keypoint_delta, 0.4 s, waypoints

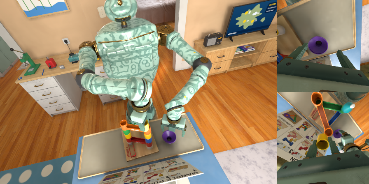R -40 513 328, -1 100 -1, 40 2 92, 36. L 100 707 392, 1 100 0, 93 -1 -36, 98. Base. Camera 814, -9 69 72, 99 13 0

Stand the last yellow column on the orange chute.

R502504508504500510496499491 L500500500
